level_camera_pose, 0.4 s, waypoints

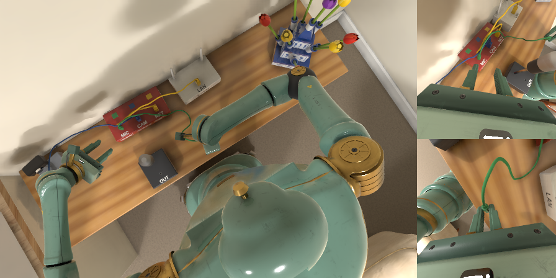R 1 1126 99, 0 100 -3, -32 3 95, 13. L -330 1053 64, 39 74 55, 81 0 -58, 36. Base. Camera 1227, 0 100 9, 100 0 0
R500781275500600497468503595013 L418763266539574555581500442036 B500500500

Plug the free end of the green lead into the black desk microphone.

R475777255459589482464502593000 L417763266
